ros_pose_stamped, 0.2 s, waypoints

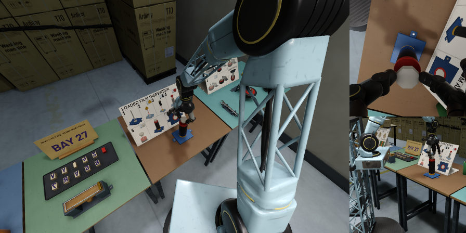R 554 249 1005, 0 0 -100, 51 86 0, 36, tips 0 -31 176, 30 98 176, 0 29 178, -30 97 176. Camera 14 216 1709, 61 10 -79, 16 -99 0
pose: {position: {x: 0.5539, y: 0.2489, z: 1.0054}, orientation: {x: -0.267, y: -0.964, z: -0.002, w: 0.002}}
gripper: {position: 0.0364}
thumb: {thumb_x: 0.0000, thumb_y: -0.0310, thumb_z: 0.1757}
index: {index_x: 0.0303, index_y: 0.0981, index_z: 0.1755}
middle: {middle_x: 0.0000, middle_y: 0.0286, middle_z: 0.1776}
ring: {ring_x: -0.0303, ring_y: 0.0968, ring_z: 0.1756}

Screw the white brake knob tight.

pose: {position: {x: 0.5563, y: 0.2475, z: 1.0052}, orientation: {x: -0.469, y: -0.883, z: 0.002, w: -0.001}}
gripper: {position: 0.0218}
thumb: {thumb_x: 0.0000, thumb_y: -0.0198, thumb_z: 0.1727}
index: {index_x: 0.0303, index_y: 0.0982, index_z: 0.1745}
middle: {middle_x: 0.0000, middle_y: 0.0117, middle_z: 0.1728}
ring: {ring_x: -0.0303, ring_y: 0.0946, ring_z: 0.1762}
